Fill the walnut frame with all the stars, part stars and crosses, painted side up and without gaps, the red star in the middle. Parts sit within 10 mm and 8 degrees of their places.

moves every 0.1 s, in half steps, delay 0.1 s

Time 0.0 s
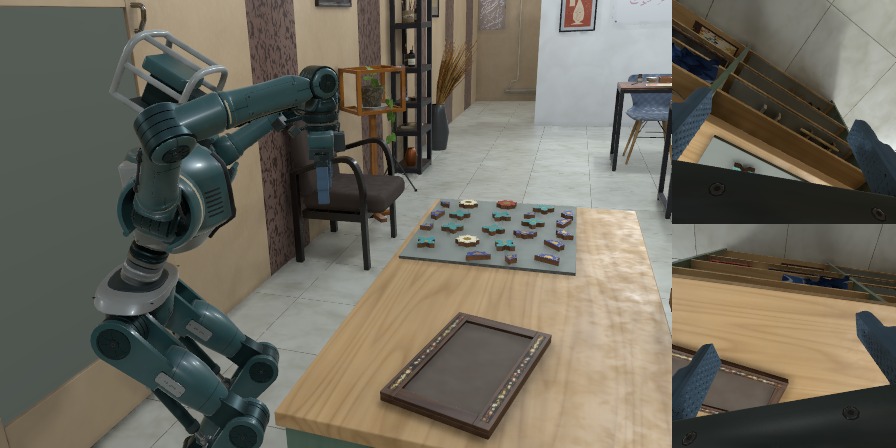C518 R491578530500600500501500600110e427537494 L490597627499600500502500600110e463553697

hold
R500494500 L500494500
R500482500e500482500 L500482500e500482500
R500466500e500464500 L500466500e500464500
R500454500e500456500 L500452500e500456500
R500450500e500456502 L500450500e500456498
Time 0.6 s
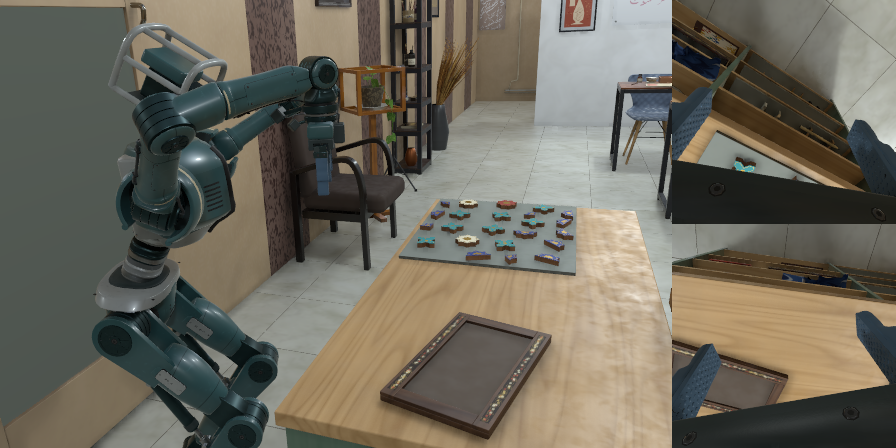C518 R491573530500600500501500600110e427533494 L490592627499600500502500600110e463549697

R500454500e500458502 L500454500e500458498
R500460500e500460500 L500460500e500460500
R500460500e500460500 L500460500e500460500
R500468500e500462498 L500468500e500462502
R500482500e499474496 L500484500e500474502
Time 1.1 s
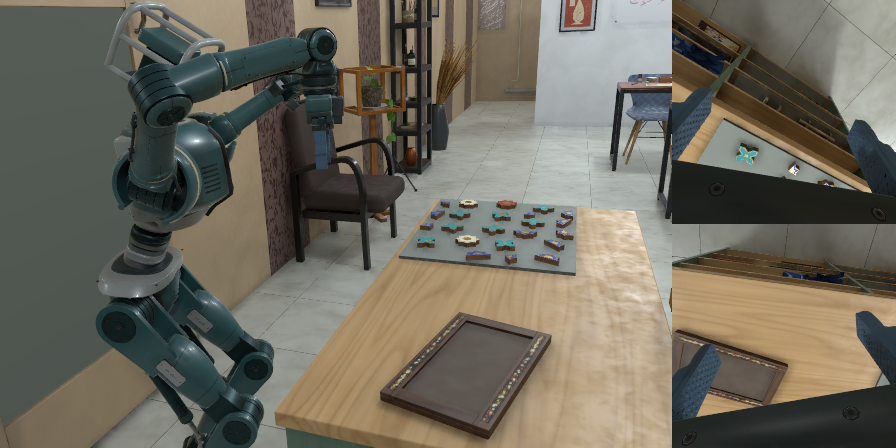C518 R491560530499600500501500600110e427521494 L490579627499600500502500600110e463538696

hold
L500500500
R500500500
hold
hold
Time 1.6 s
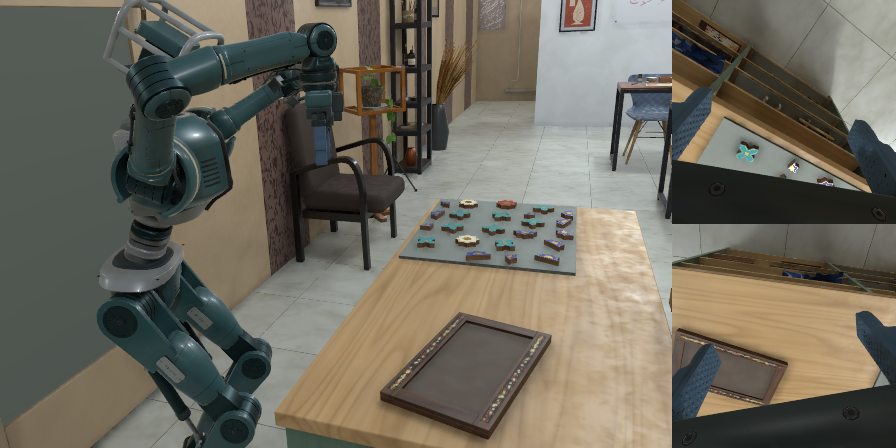C518 R491559530499600500501500600110e427518494 L490578627499600500502500600110e463535697

L504506516500498500500
L509516537500496498500
L514526563500492498500
L518534582500486500500
L519540592500482500500
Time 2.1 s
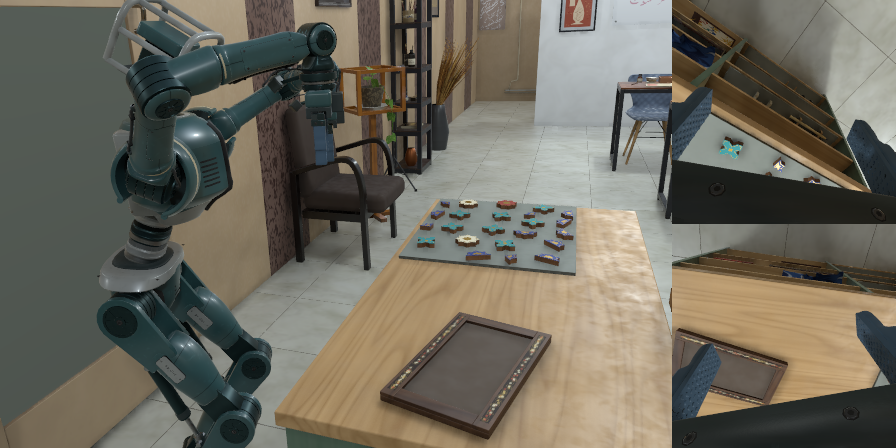C518 R491559530500600500501500600110e427518494 L493582637500600500497500600110e461538703

L520542598500482500500e460530562
L521542600502482500500
L522540598502482500500
L522542598500480500500
L522542598500480500500
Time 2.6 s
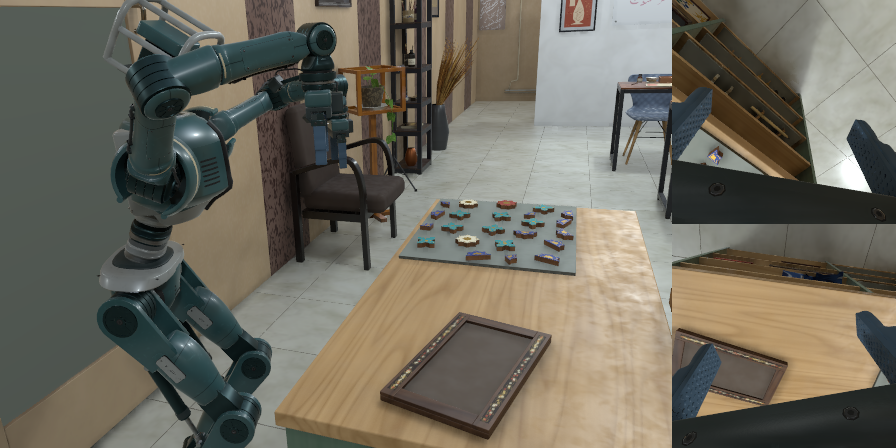C518 R491559530500600500501500600110e427518494 L499594664500600500480500598110e450547719

L520540596502482500500
L521536592502484500500e469518524
L518534580500484500500
L515528568500484500500
L511522553502488500500
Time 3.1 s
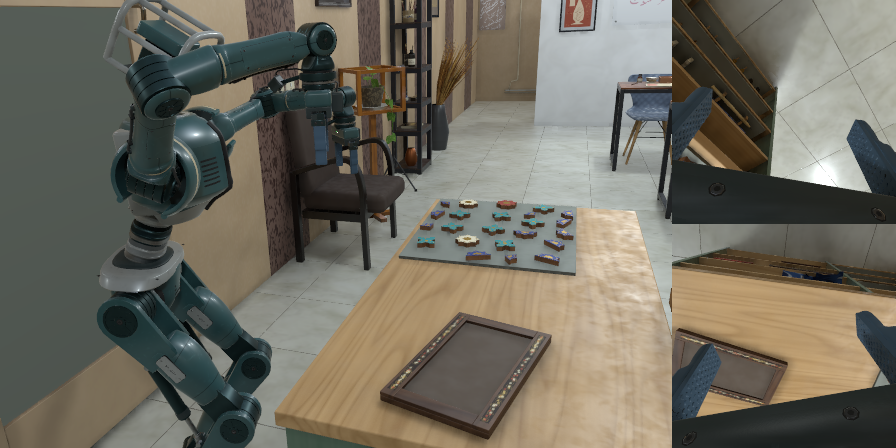C518 R491559530500600500501500600110e427518494 L504604689500600499463501593110e440555728

L509514537
L505508519500498500500
L502504508
hold
hold
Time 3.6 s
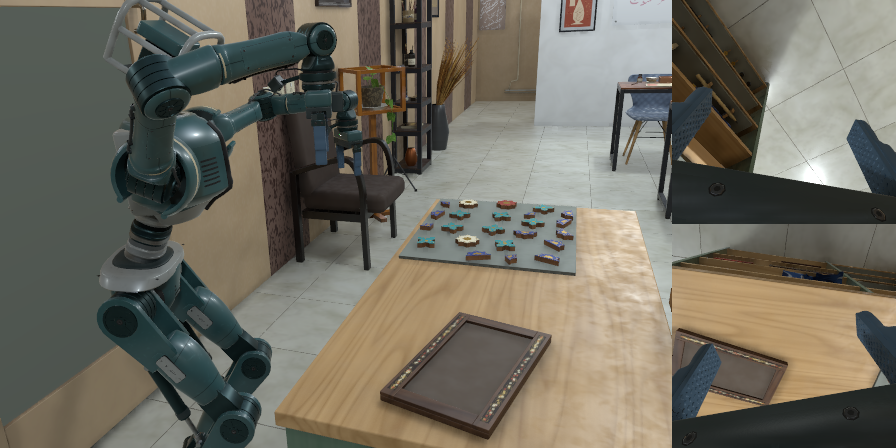C518 R491559530499600500501500600110e427518494 L506607696500600500459500591110e438557730

hold
L500500500502502500500
L503500497501506498500
L509502494502510493500
L514504490506518490500
L519504487509526485500
L525502484510532481500
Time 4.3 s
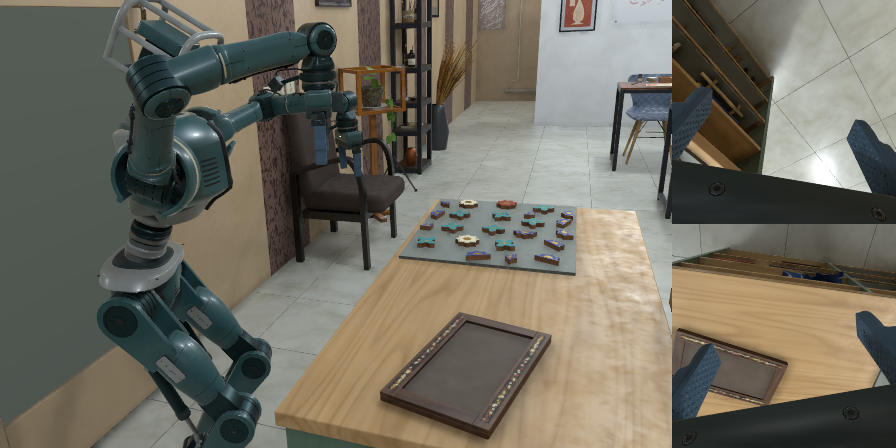C518 R491559530499600500501500600110e427518494 L508608695505600502467499595110e439557729

L528502481513540478500e501492498
L532504478515546478500
L533502477517550475500
L536502479520554474500
L538502480524558471500
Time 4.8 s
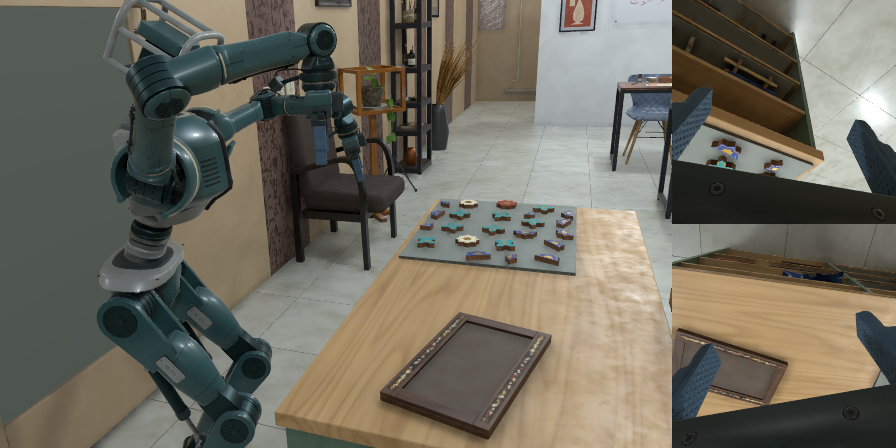C518 R491559530499600500501500600110e427518494 L516609689527596509505490599110e439556729

L538500480526560471500
L537500485530562472500
L535498485534564473500
L533496484538566472500
L531494484542568471500
